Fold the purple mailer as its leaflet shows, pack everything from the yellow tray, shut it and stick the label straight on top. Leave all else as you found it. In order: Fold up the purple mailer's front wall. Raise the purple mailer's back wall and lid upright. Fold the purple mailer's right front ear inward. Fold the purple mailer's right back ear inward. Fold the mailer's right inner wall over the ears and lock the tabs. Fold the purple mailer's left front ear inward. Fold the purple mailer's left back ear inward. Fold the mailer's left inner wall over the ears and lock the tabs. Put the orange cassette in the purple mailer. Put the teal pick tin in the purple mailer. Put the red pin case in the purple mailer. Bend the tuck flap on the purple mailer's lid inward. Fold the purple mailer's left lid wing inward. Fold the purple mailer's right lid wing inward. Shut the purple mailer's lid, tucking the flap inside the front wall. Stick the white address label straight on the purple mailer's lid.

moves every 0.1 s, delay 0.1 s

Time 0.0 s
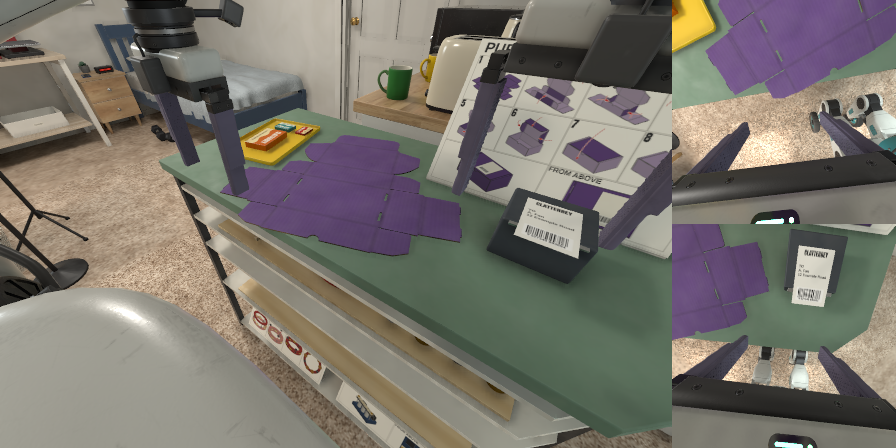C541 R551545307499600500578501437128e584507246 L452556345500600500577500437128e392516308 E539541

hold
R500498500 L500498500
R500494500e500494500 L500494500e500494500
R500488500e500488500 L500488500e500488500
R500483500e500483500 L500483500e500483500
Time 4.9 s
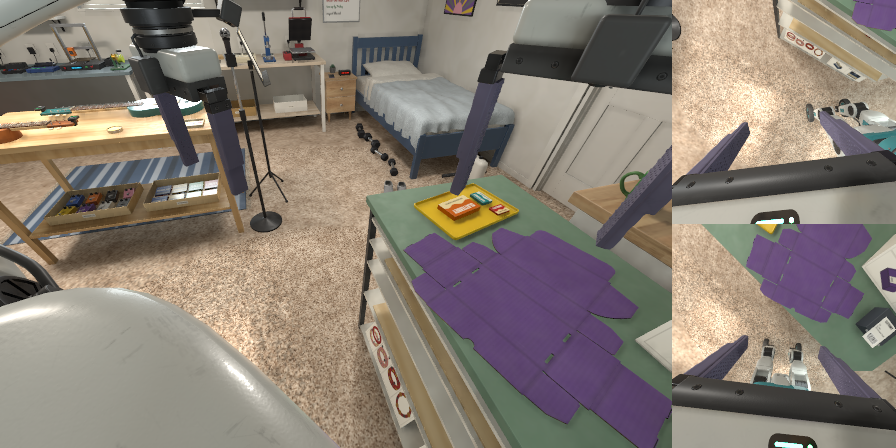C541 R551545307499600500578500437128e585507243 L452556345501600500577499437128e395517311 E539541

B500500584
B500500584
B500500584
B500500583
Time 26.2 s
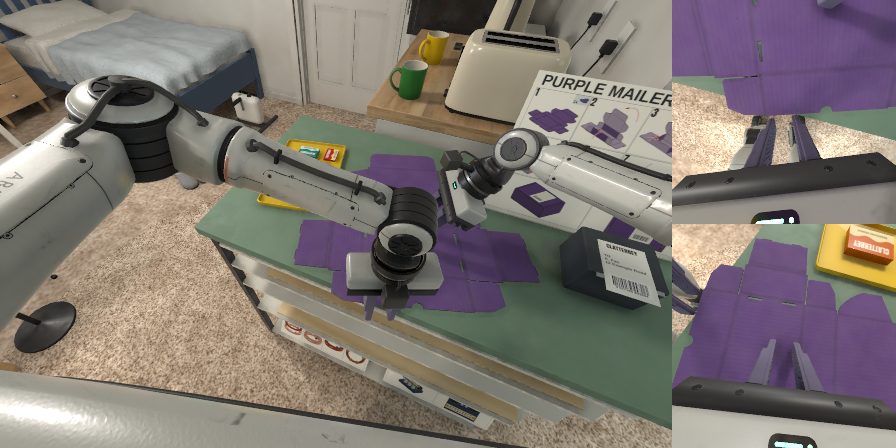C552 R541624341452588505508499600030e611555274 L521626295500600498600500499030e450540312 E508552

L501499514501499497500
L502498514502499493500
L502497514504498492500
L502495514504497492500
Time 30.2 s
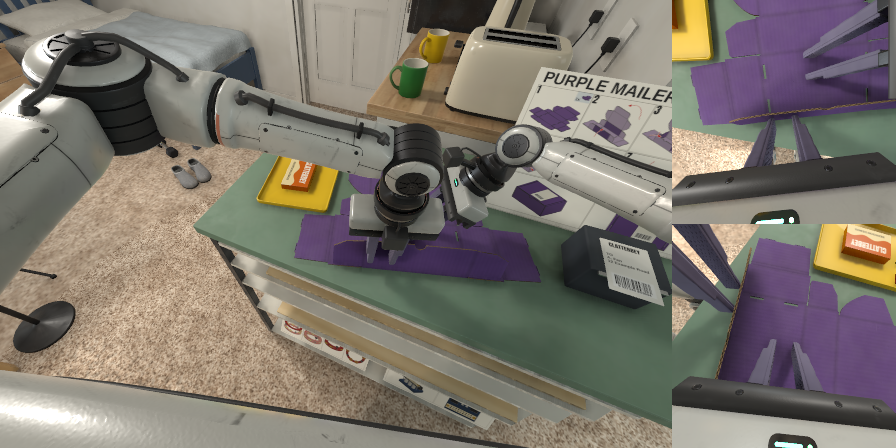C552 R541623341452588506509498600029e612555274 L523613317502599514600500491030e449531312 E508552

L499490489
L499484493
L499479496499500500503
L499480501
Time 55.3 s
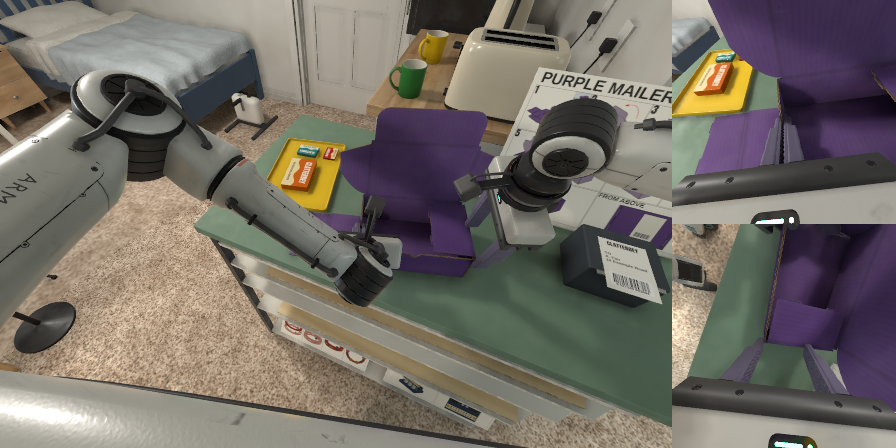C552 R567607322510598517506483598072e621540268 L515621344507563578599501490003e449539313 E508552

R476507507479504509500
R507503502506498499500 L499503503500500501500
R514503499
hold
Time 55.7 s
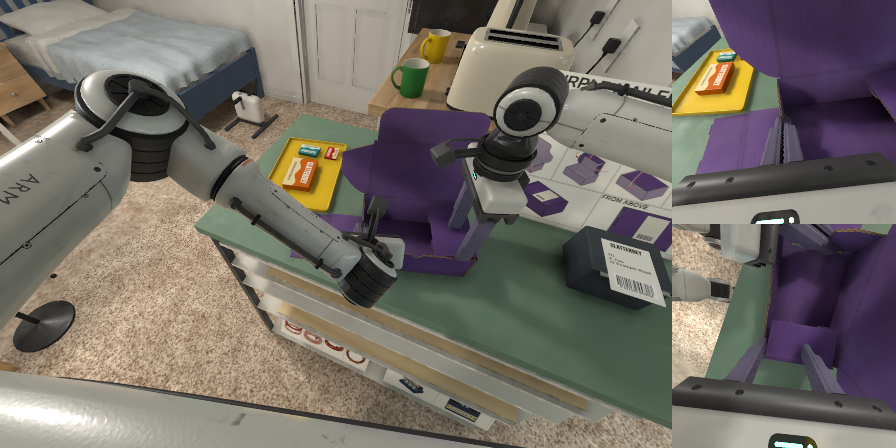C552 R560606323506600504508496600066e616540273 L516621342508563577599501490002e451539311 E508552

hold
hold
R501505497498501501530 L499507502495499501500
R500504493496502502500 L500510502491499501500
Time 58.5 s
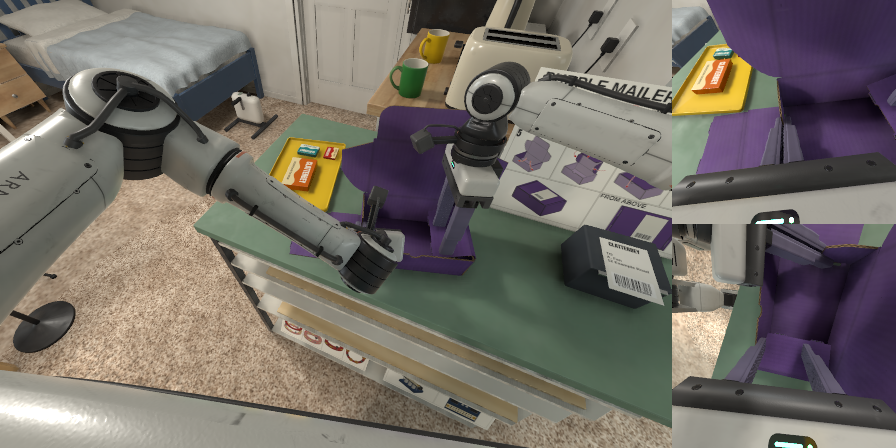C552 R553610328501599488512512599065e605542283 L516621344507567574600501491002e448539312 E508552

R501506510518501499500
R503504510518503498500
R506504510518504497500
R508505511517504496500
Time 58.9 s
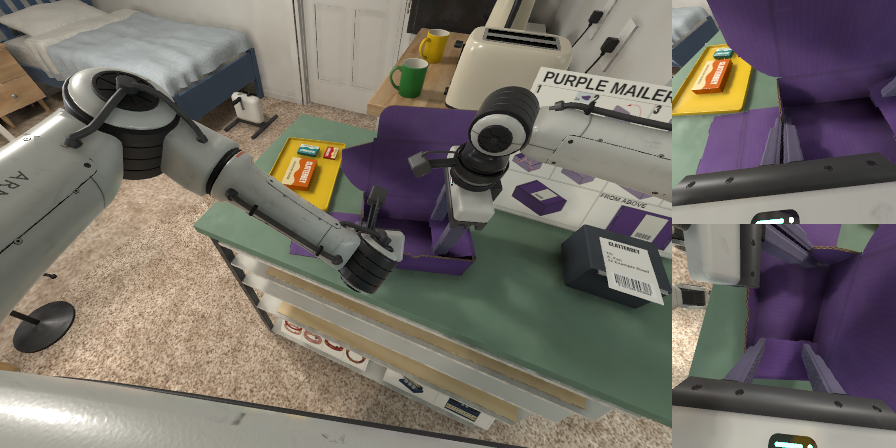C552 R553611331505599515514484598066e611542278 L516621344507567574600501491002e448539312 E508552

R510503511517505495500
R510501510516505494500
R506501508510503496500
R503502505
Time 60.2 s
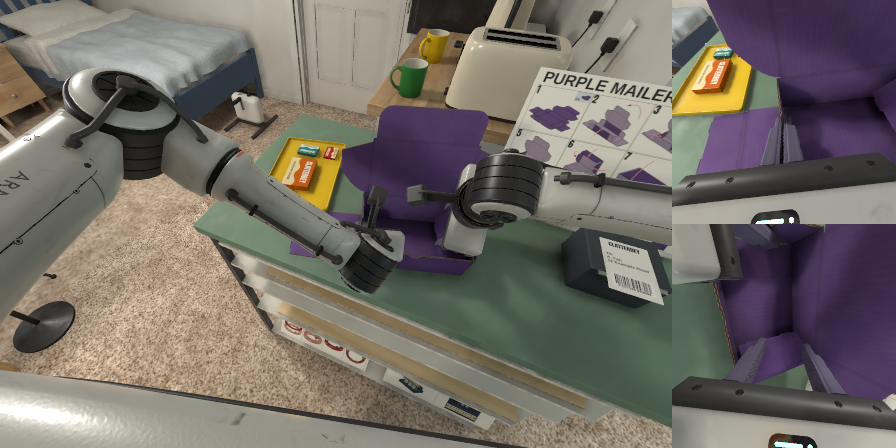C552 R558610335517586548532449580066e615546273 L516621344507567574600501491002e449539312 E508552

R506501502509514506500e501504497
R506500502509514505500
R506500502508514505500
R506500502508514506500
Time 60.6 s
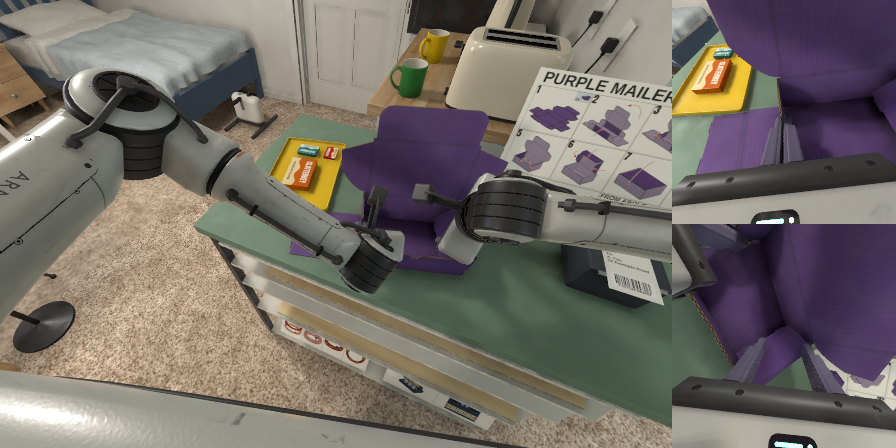C552 R561609335521580556553443562066e617548271 L516621344507567574600501491002e449539312 E508552

R506500502509515506500
R507501501508515506500
R506501501506514507497
R505503501503513510500
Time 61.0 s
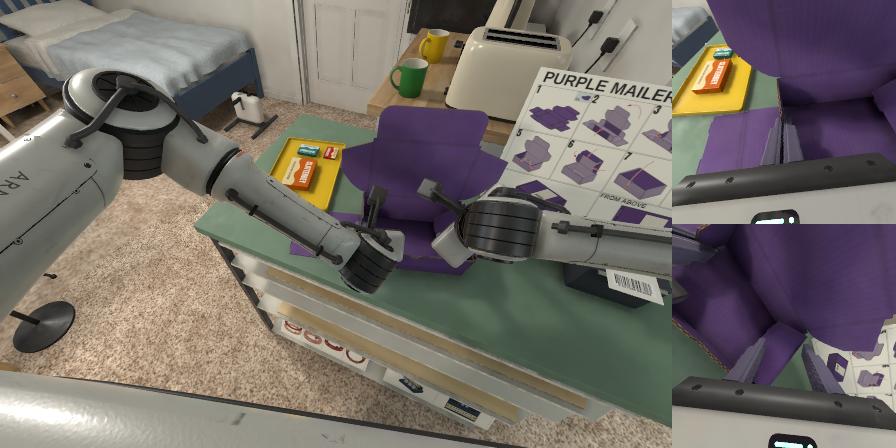C552 R563608335527575561570442541066e616552271 L516621344507567574600501491002e449539312 E508552

R504505501500512513500
R504506501498511514497
R503506501497511514494
R502507500496511513500
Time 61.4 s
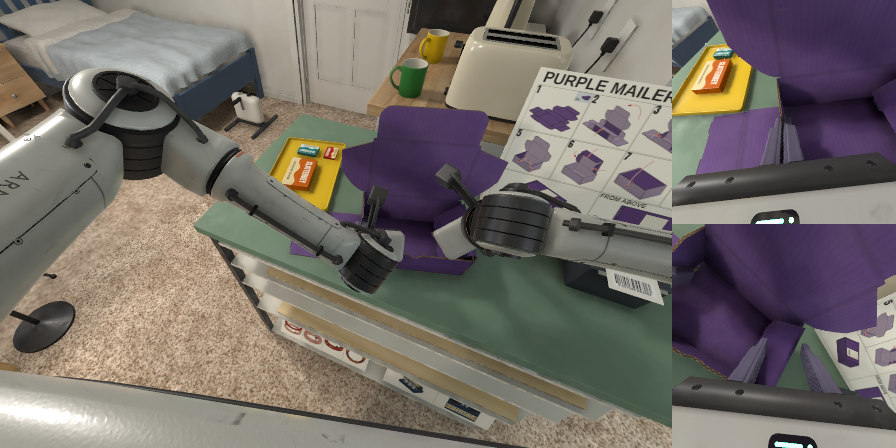C552 R565609334524578558586455525060e618554268 L516621344507567574600501491002e449539312 E508552

R502507500494511512496
R502508500492511512500
R502508501492511512496e501498499
R501508501492511511500e502497499
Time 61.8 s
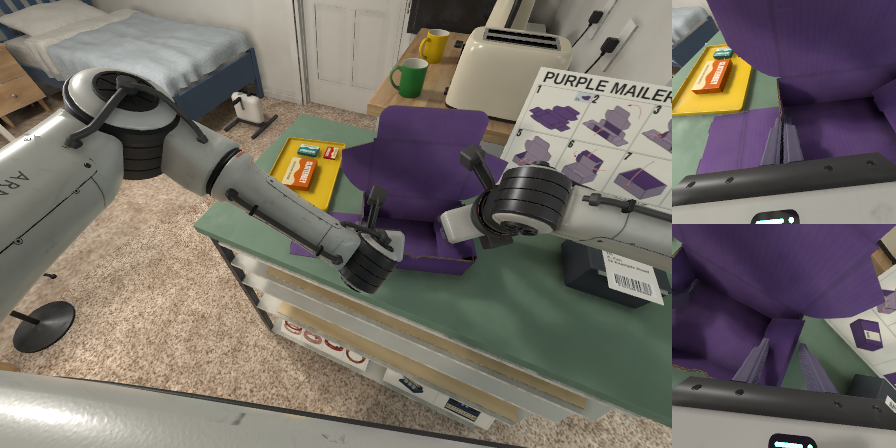C552 R565611333517586548596475512053e619555265 L516621344507567574600501491002e449539312 E508552

R501507501492511511496
R501508500491511511500
R501510500490511511492
R500513500489509508500
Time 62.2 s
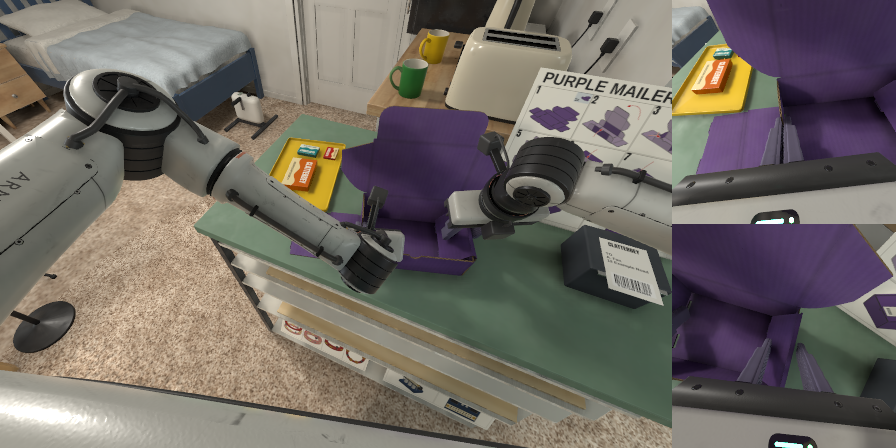C552 R565614333508594534600493497046e620555265 L516621344507567574600501491002e449539312 E508552

R499515500490505504462
R501511500493502501500
R501505501
R502504501
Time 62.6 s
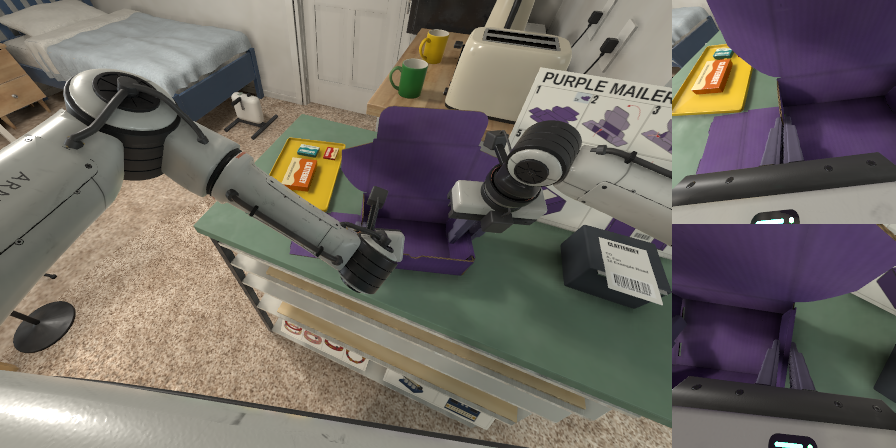C552 R566617332503598521599500487015e618556267 L516621344506567574600501491002e448539312 E508552

R503503501
hold
hold
hold
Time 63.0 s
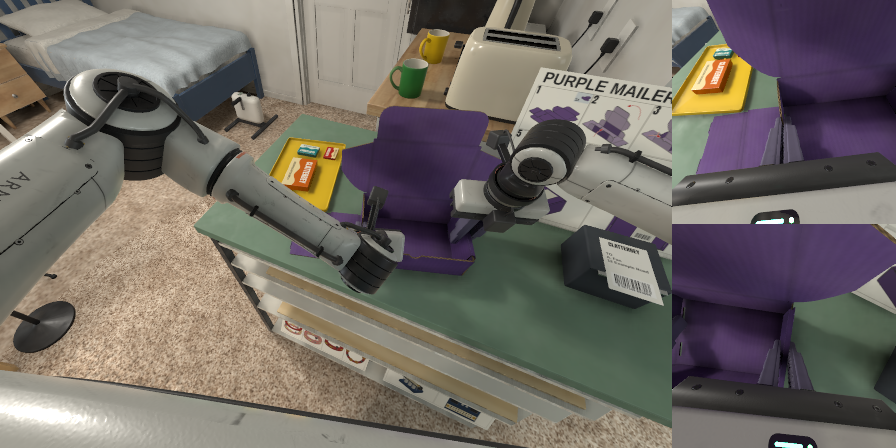C552 R566617332502598521599501487012e619556266 L516621344507567574600501491002e449539312 E508552

hold
hold
R502501501
R502500501
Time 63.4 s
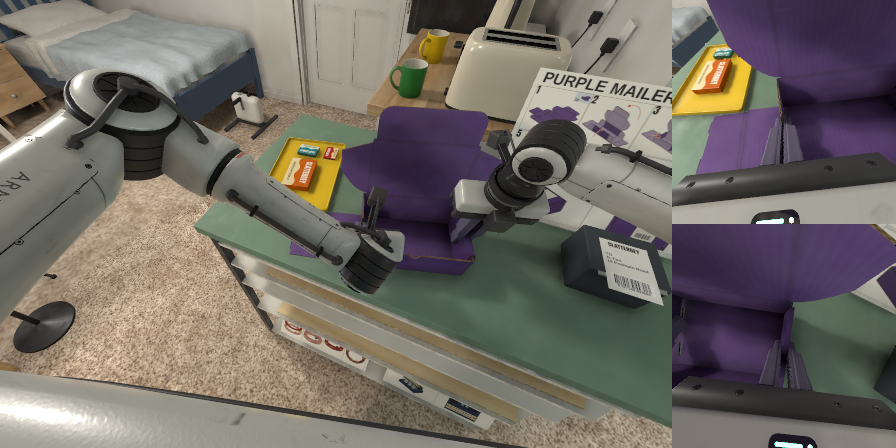C552 R567617332502598521599501487010e619556266 L516621344507567574600501491002e449539312 E508552

R502499501
hold
hold
hold
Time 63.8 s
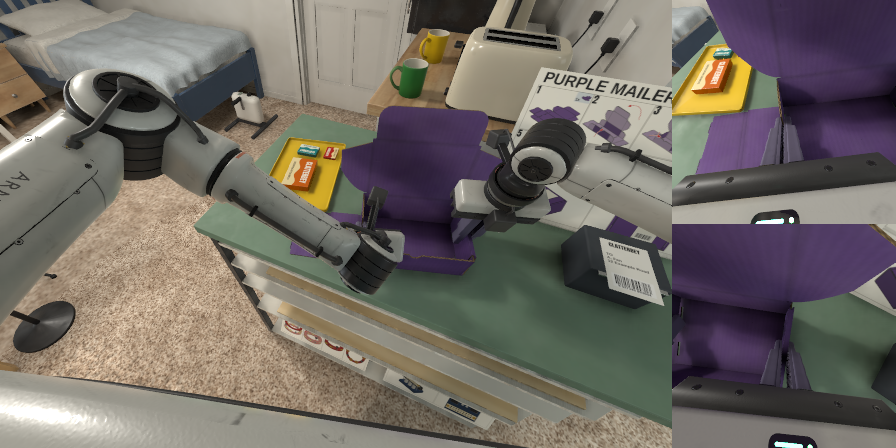C552 R567617332503598521599499488009e619556266 L516621344507567574600500491002e449539312 E508552

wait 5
R501504501
R501508501
R501511501
R500515502
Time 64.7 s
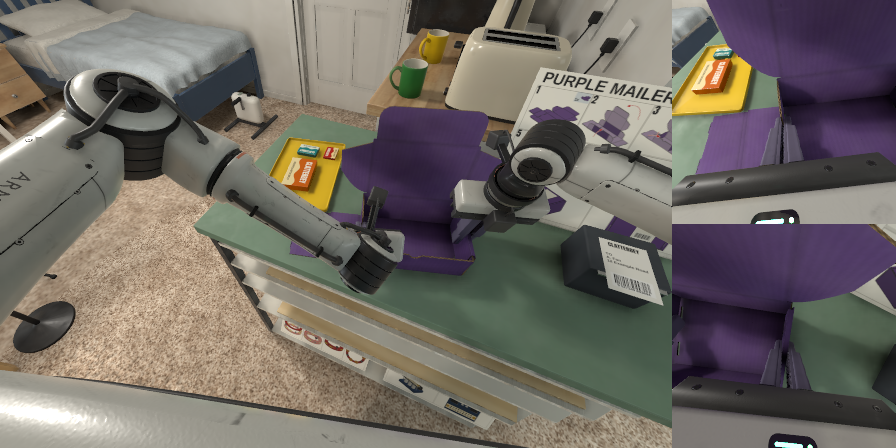C552 R567617332503598521599500488009e619556266 L516621344507567574600501491002e449539312 E508552

R500519502 L498519500
R500522502
R500523502
hold
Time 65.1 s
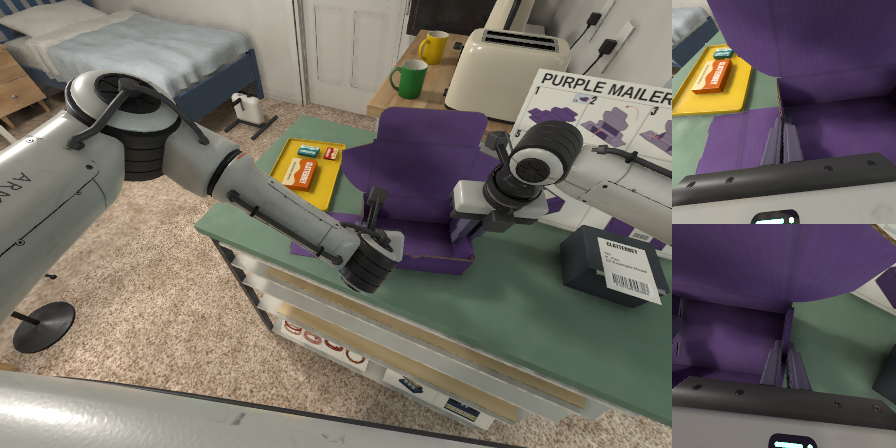C552 R567618333503598521599500487009e619557267 L516622345507567574600500491002e449540313 E508552

hold
hold
hold
hold
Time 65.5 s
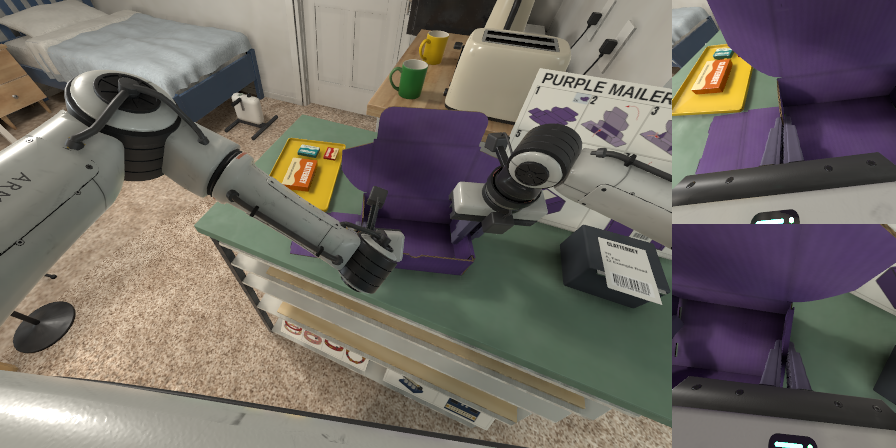C552 R567618333503597522599500487009e619557267 L516621345507566574600500491002e449539313 E508552

hold
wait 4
R500524499
R501527497
hold
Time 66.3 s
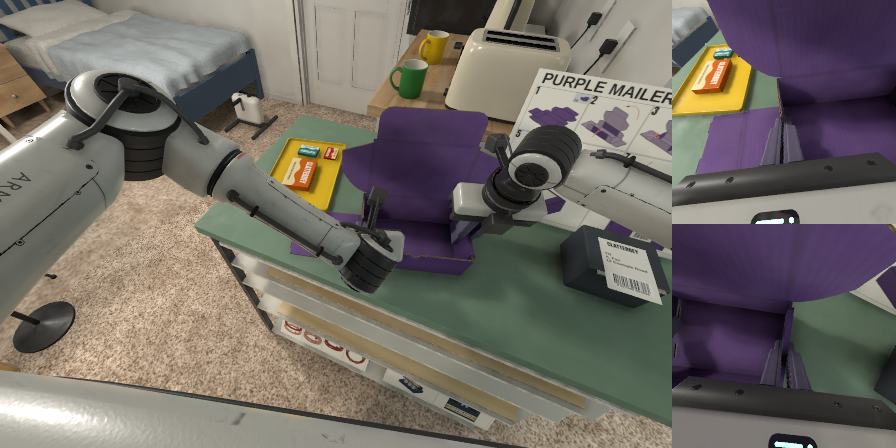C552 R567619333503597523599500487009e619557266 L516621345507566574600500491002e449539313 E508552

hold
R501522497
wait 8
R501513499
R501505501497500500527
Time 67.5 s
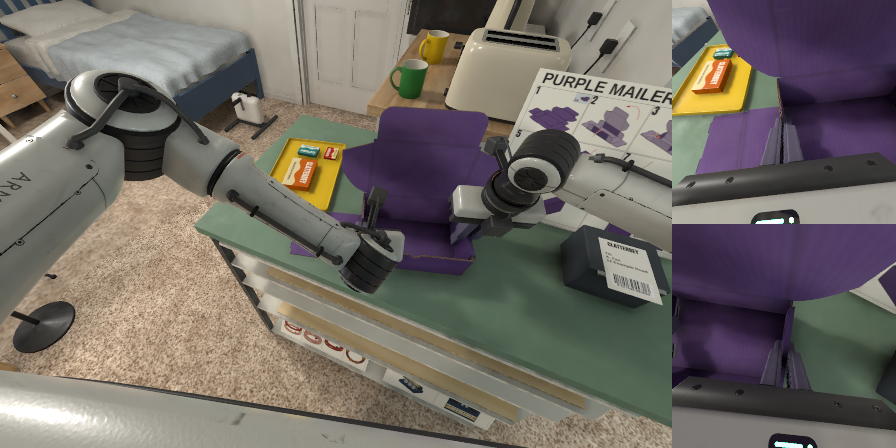C552 R567620333503597523599500487009e619557266 L516621344507566574600500490002e449539313 E508552

R501503501
hold
R501502501
R501502502
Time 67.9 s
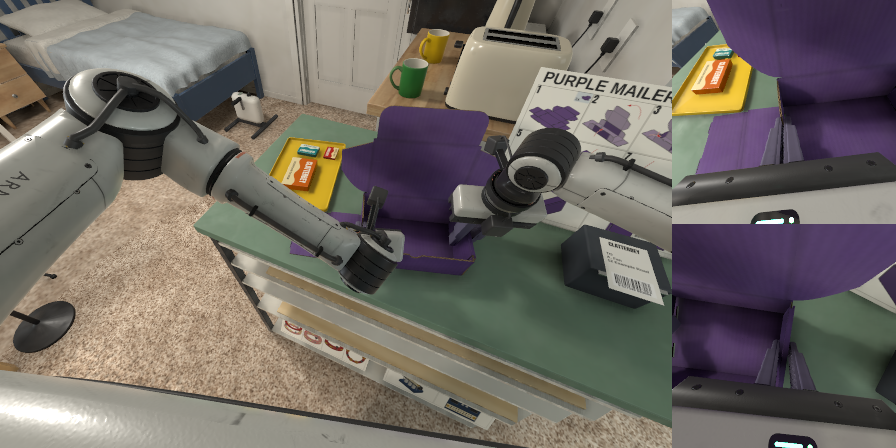C552 R567620332503598522599500487027e619557265 L516621344507567574600501490002e449539312 E508552

hold
hold
hold
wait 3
R498494503505498499509 L497519499
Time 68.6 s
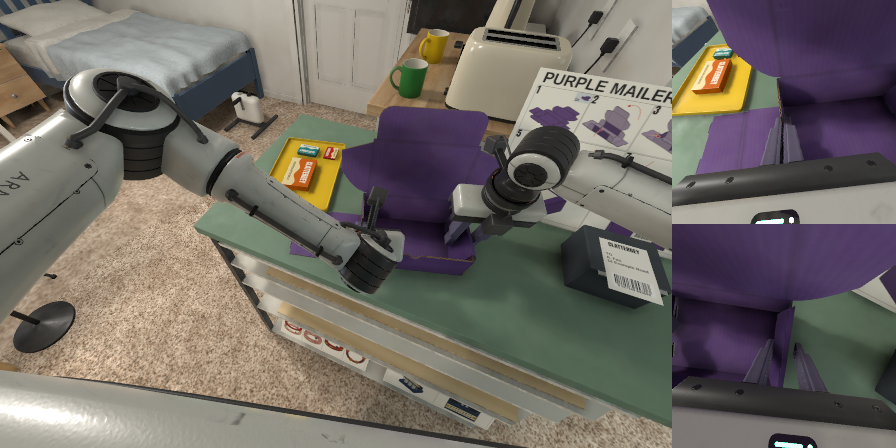C552 R567620332503598521599500487036e618557266 L516621344507567574600501490002e448539312 E508552

R495486504510495497514 L497519497
R496487503510492494500
R499492503509490490516
R500496503508489488500
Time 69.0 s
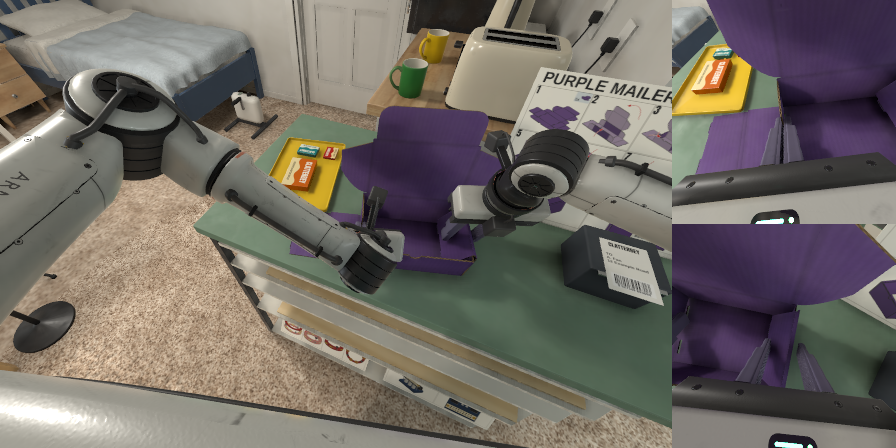C552 R565615332506595532600496494050e620556264 L516621344507567574600501491002e448539312 E508552

R500497503508489488504
R500497504507488488500
R500496504507488488503e499496503
R499496504507488487500e500496503
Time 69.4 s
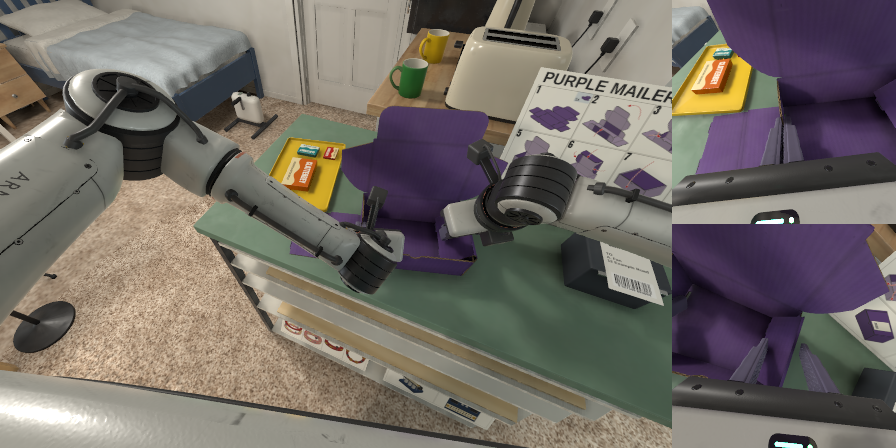C552 R565612333516588546597478510057e619556265 L516621344507567574600500491002e448539312 E508552

R499497503506489487500e498498504
R499498503504489487500
R499498503502488486505
R498499504501488485500
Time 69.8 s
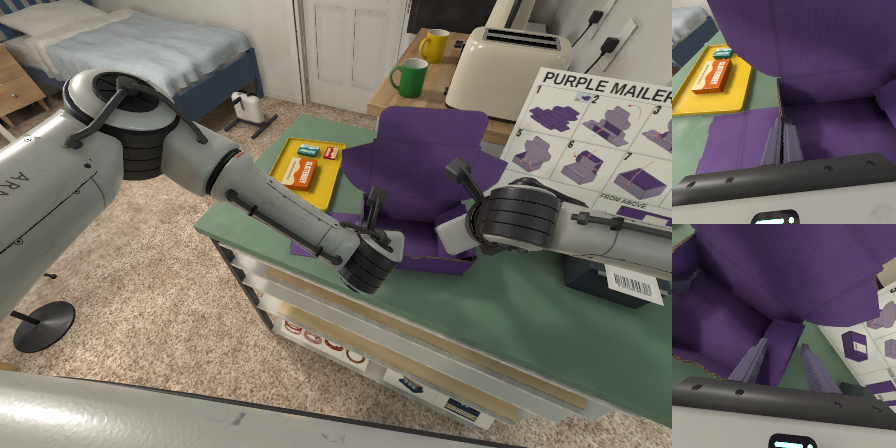C552 R565610334523579557588458523061e618554267 L516621344507567574600500491002e448539312 E508552

R497499504500489485500
R498501503498489486500
R499504503495488487500 L497519497495500502514
R499505504494488487500 L497519497495500502512
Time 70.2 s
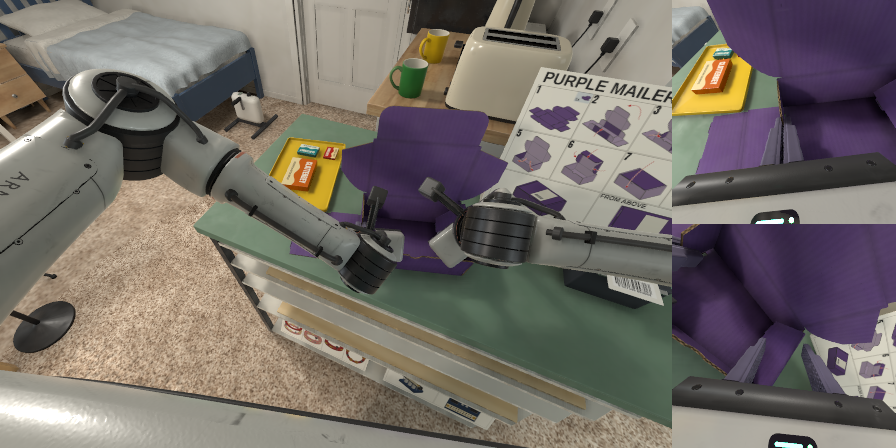C552 R563609335529573562571440537066e615553271 L516621344507567574600500491002e448539312 E508552

R499505504493488488500
R499506504493488488500
R498505504493488487500
R498505504493488487500
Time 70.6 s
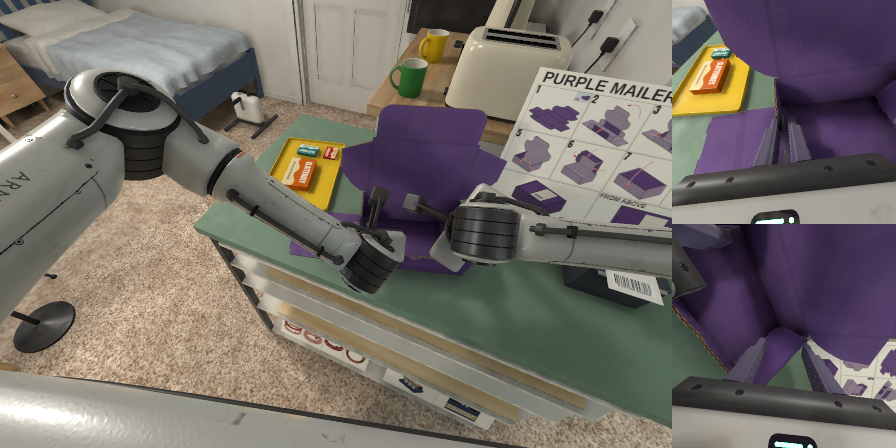C552 R563610336531573560550433555066e613551274 L516621344507567574599500490015e448539312 E508552

R500505504493489488500e494491508 L493519498
R504503503495492491500 L492519498
R508501501497495494500 L491519498
R512501500 L491519498
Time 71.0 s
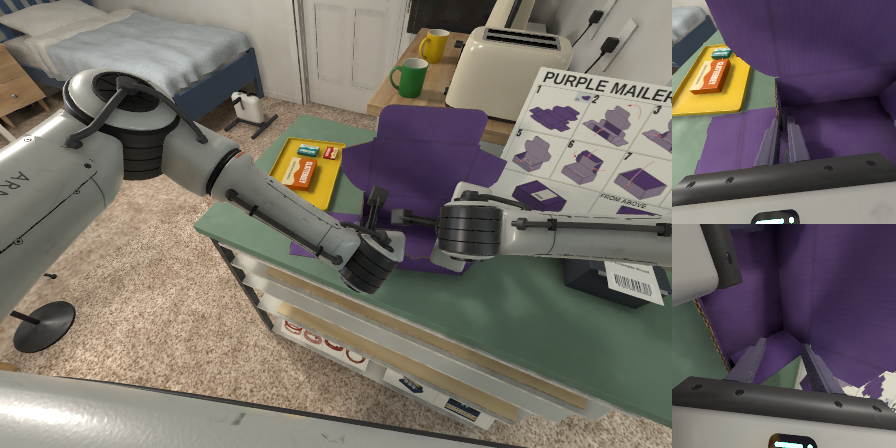C552 R562611337534573559529432567066e610548277 L516621344508567574599500490012e448539312 E508552

R515501500 L490519498
R514501500
L490519498496499503500
Le499503500
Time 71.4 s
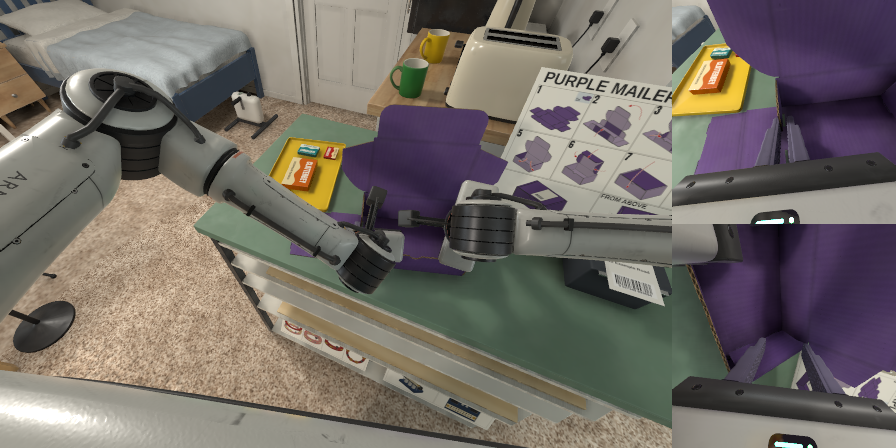C552 R563610336532573560526432569066e613547275 L517621344509567574599499489011e448539312 E508552

hold
hold
hold
R514503500
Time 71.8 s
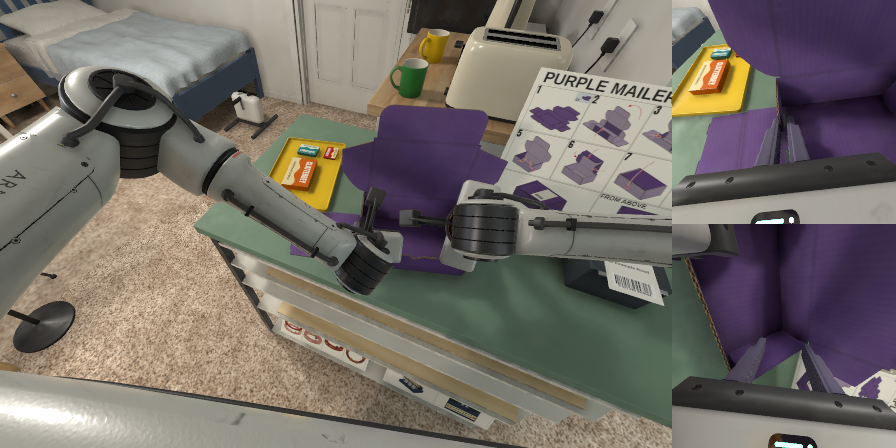C552 R564610336532573560527432569066e613547275 L516621344509566574599499489012e448539312 E508552

R517503500
R517503500
R516503500498502496500
R516509500493502498500
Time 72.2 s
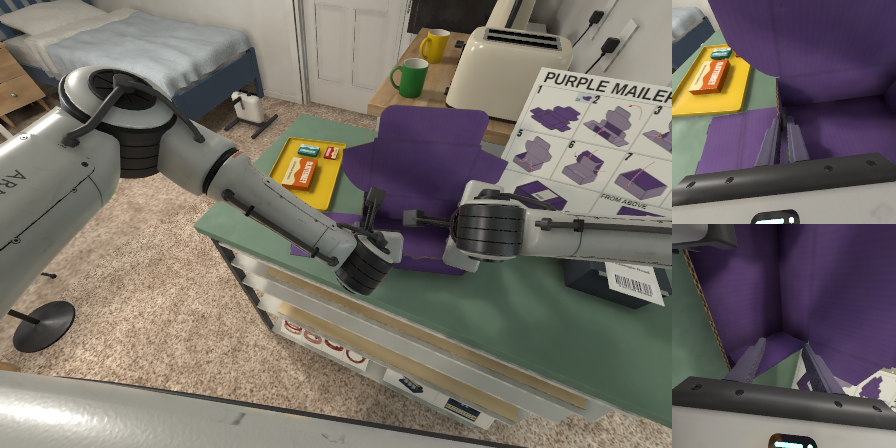C552 R565610336531574560527432569066e614546274 L516621343509566574599499488011e448538312 E508552

R516514500488503500500
R517519499486503501500
R516522498487503501500
R516521497490502499500
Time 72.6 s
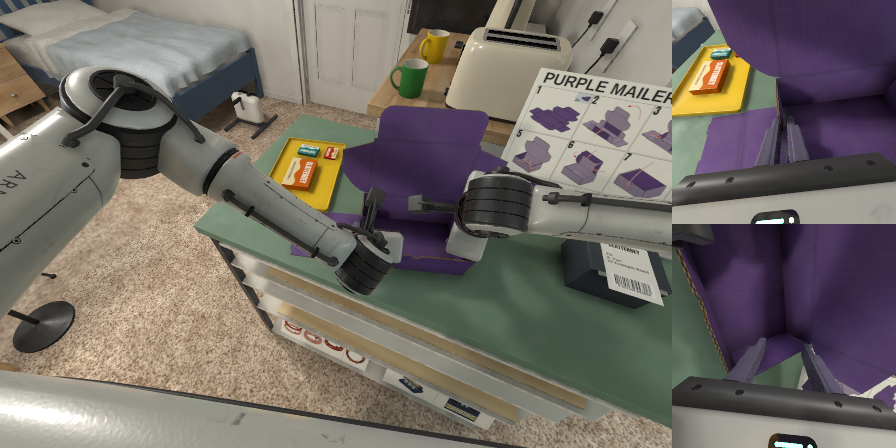C552 R565611337527582551531442576066e615545274 L517621344509566574599499488011e448539312 E508552

hold
hold
R516524498
R516527497
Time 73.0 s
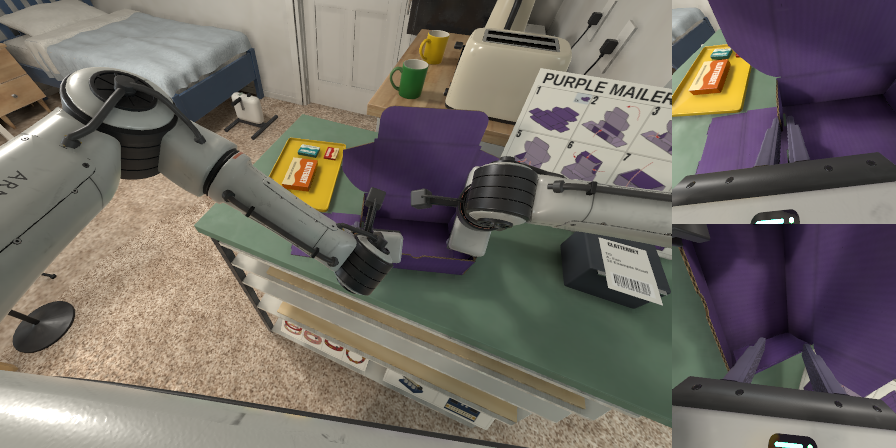C552 R565611337526583549530445578067e616545274 L517621344509566574599499488012e448539313 E508552

R516529496
R516531496
hold
R516531495490504500507
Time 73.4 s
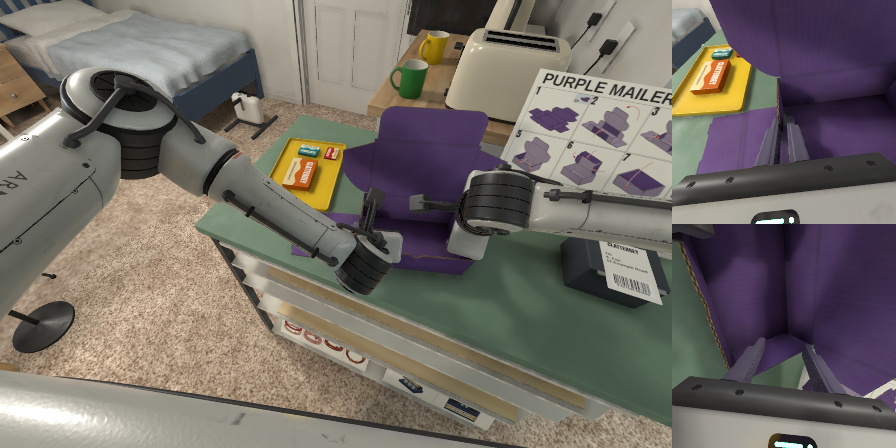C552 R565611337527581552529442576069e616546274 L516621344509566575599499489012e449539313 E508552

hold
hold
hold
hold
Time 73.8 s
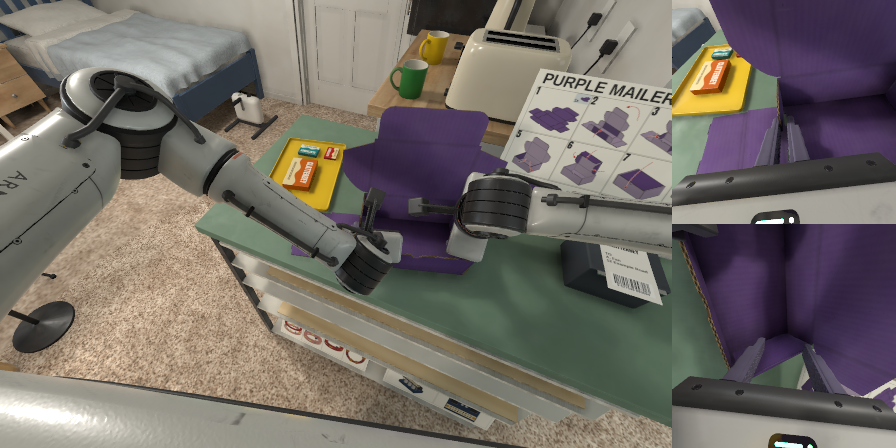C552 R565612337528580553528441575069e616546274 L516621344509566575599499489012e449539313 E508552

hold
hold
R515532495
R515534494
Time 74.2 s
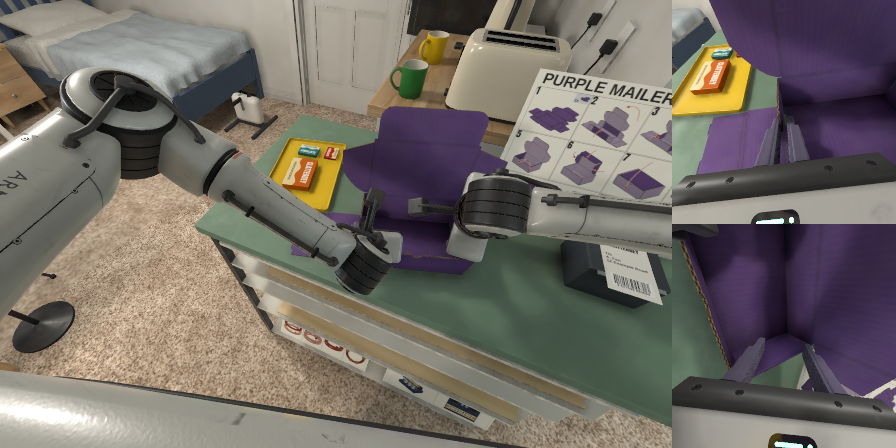C552 R565612337528580553528441576069e616546274 L516621344509566575599499489012e448539313 E508552

R515535494
hold
hold
hold
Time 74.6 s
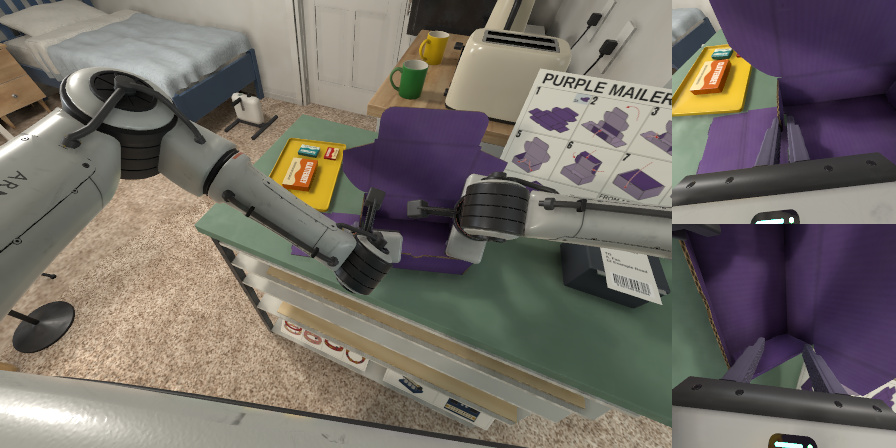C552 R565612337528580554528440575070e615547274 L516621344509566575599499489012e449539313 E508552

hold
hold
hold
hold
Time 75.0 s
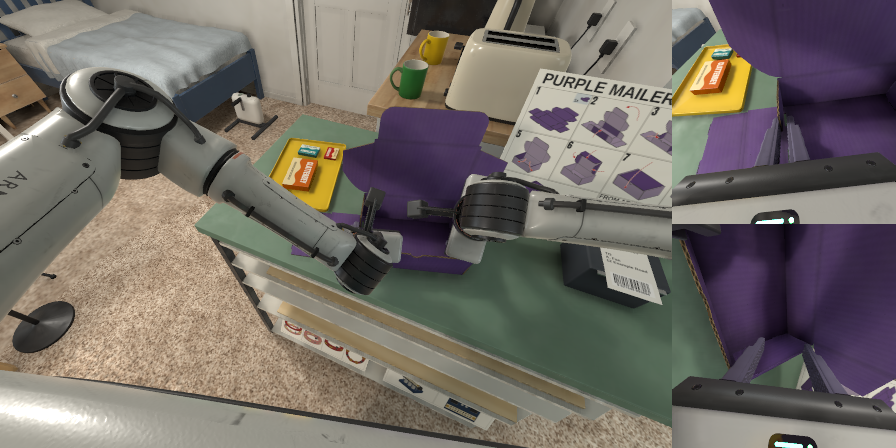C552 R565612337528580554528440575070e615547274 L516621344509566575599499489012e448539313 E508552

hold
R515535494
R515536493
hold
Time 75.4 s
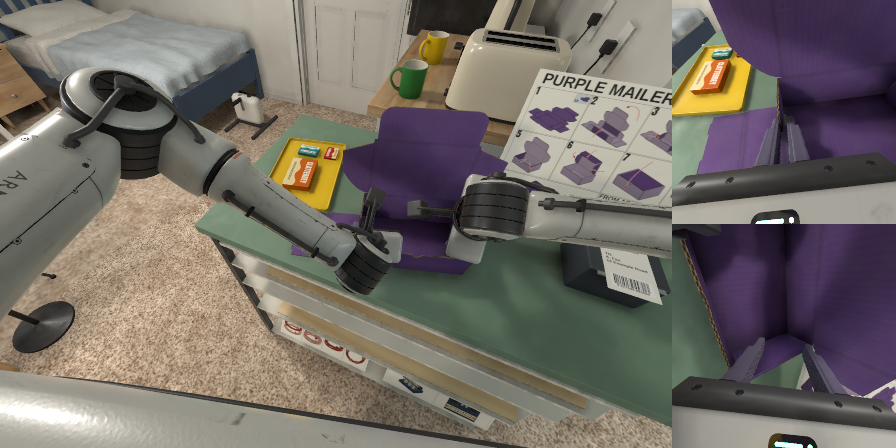C552 R565612337528579554528440575069e615547274 L516621344509566575599499489012e448539313 E508552

hold
R515536493
hold
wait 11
R515530495490504501500 L493521499
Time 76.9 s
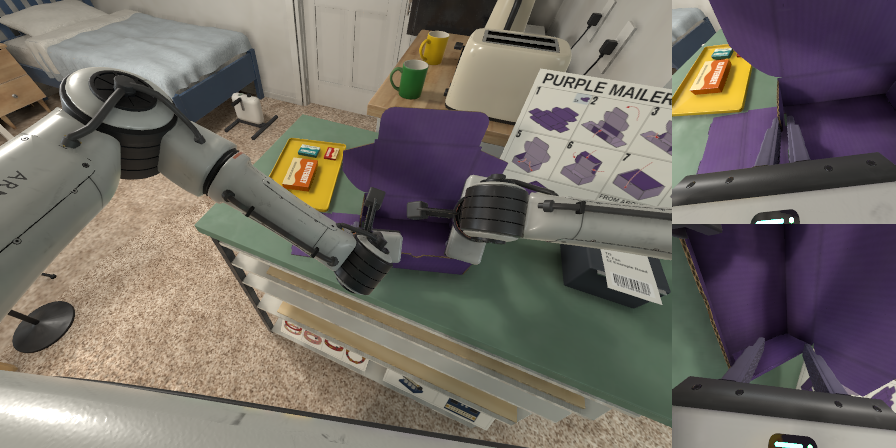C552 R565612337529579554528439574070e615547274 L516621344509566575599499489012e448539313 E508552

R515524496494504499500 L493522499
R515518497496503498500 L492523499
R515512498498503497500e501499499 L491523499
R515505499501503496500 L490523499
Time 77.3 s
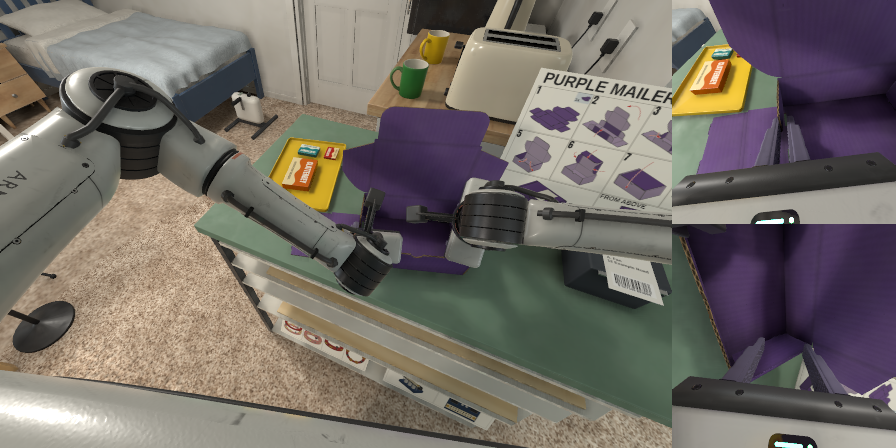C552 R565612337529577557527437572069e615547274 L516621344509566575599499489012e448539312 E508552

R515500500503502494500 L489523499
R514500500502502495500
R516501501 L489523499
hold
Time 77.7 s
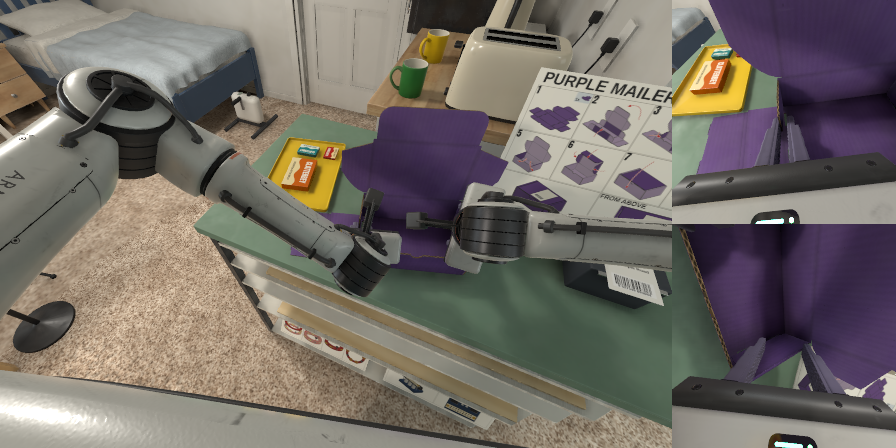C552 R565611336530574560527433569067e615547273 L516621343509566575599499488012e447539312 E508552

R516502501499502494500
hold
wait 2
R517506500494503497500
R517511500488503499500
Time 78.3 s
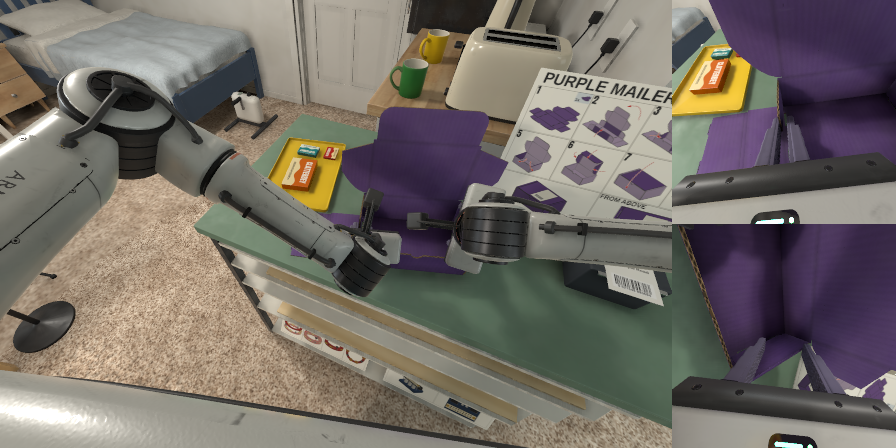C552 R566611337529574560527433569067e616547273 L516621343510566574599499488012e447539312 E508552

R517514499486503500500
R517518497484503501500
R517519498486504500500
hold
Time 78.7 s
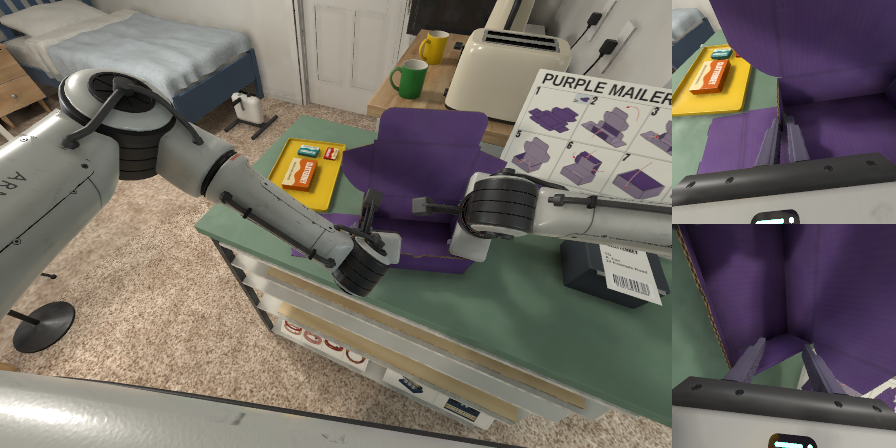C552 R566612337526582552529443577067e617545273 L516622344510566575599498488012e448539313 E508552

hold
hold
hold
R517524498
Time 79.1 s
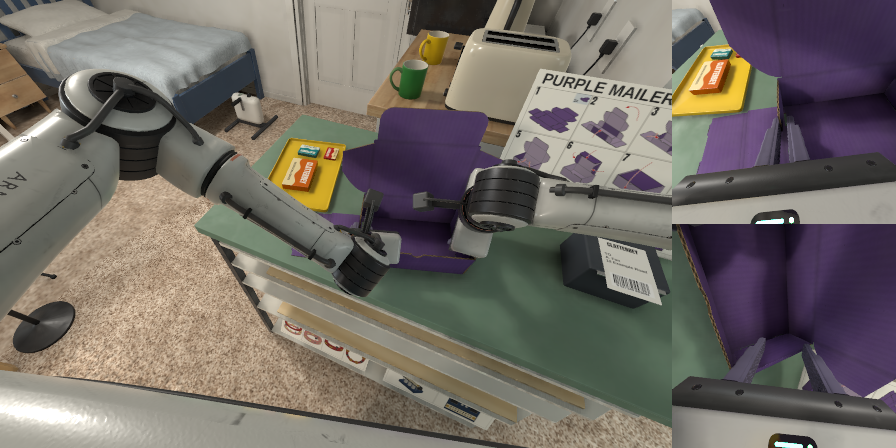C552 R566611337526583550529444578067e616545273 L516622344510566575599498488012e448539313 E508552

R517527497
R517530497
R517532496
hold
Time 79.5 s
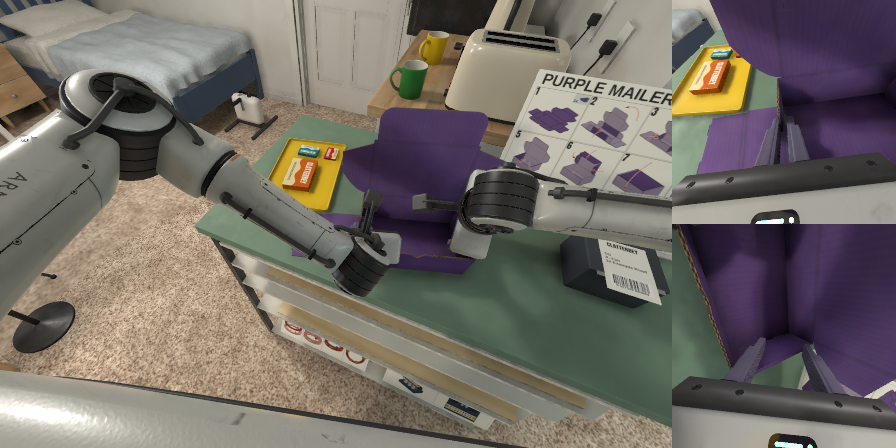C552 R566612338526582551529443577068e616546273 L516622344510565575599498488012e448539313 E508552

R517531496
hold
hold
hold
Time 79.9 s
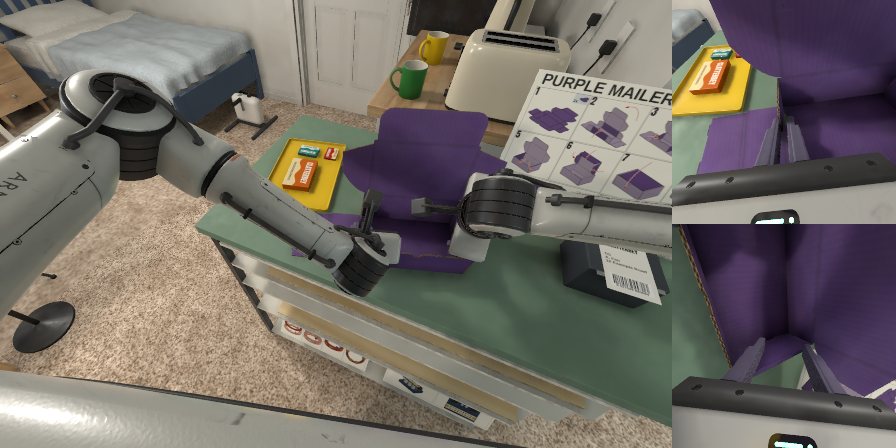C552 R566612338527581552528441576068e616546273 L516622344510565575599498488012e448539313 E508552

hold
hold
R511521497490504500500 L491522500
R506511499491504500500 L494521500
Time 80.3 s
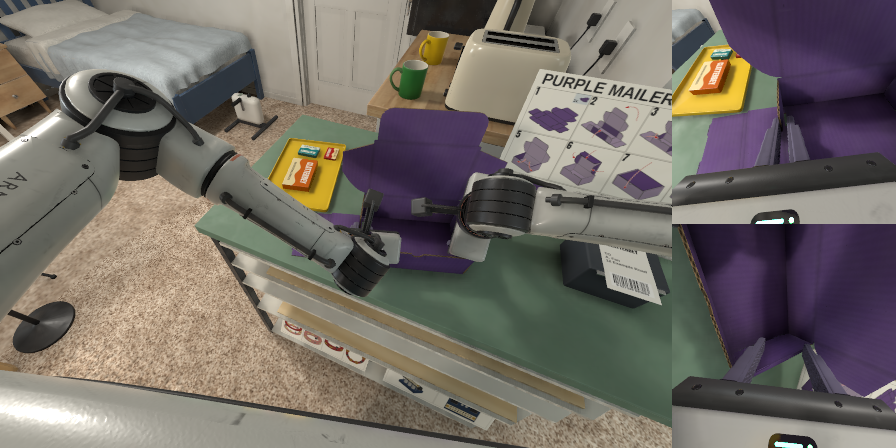C552 R566612338527581552528441576068e616546273 L516622344510565575599498488012e448539313 E508552

R500502500
R494495501495501502490e495493506 L494521500
R488494499496497508500e504492497
R485496498496494513485
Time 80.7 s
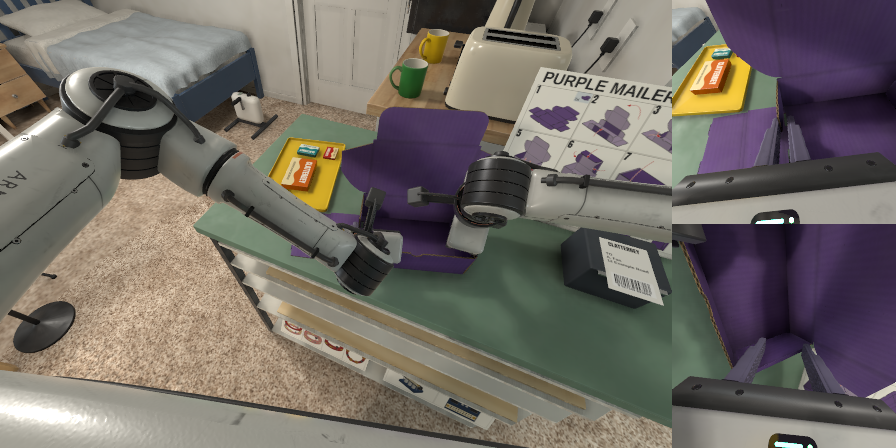C552 R564610336527584546530447579066e614544275 L516621344508566574599500489013e448539312 E508552

R486500496495492516500
R486502495494491517494
R487503496494491516500
R488504496493491516495
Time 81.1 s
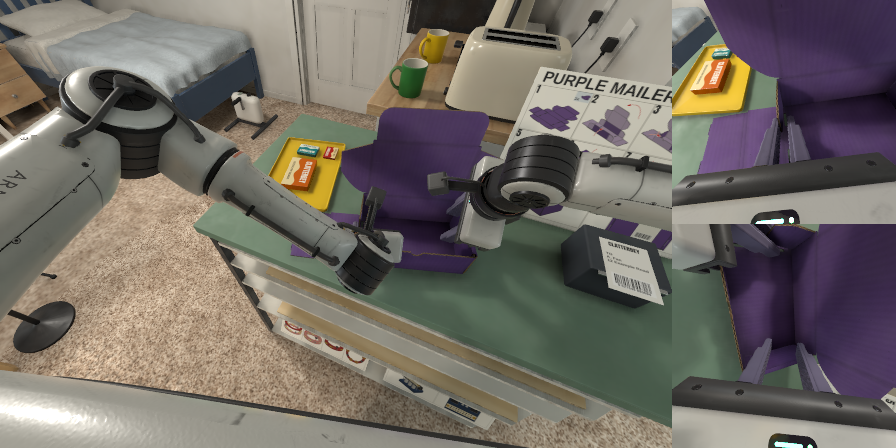C552 R558609334503591542531459586044e620543268 L516621344508567574599500489013e448539312 E508552

R489508497492491515500
R491511498491491514500
R492514499489491513500
R493517500488491512496
